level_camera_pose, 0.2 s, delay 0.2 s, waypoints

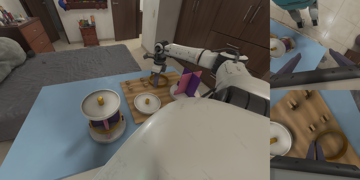R 141 476 581, 0 100 0, 44 0 90, 7. L -340 185 69, 0 100 0, -61 0 -79, 128. Base. Head -52 42. Camera 501, 0 67 74, 100 0 0
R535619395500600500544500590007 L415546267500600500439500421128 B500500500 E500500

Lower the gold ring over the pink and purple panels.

R535604395500600500545500589000 B500500501 E505501
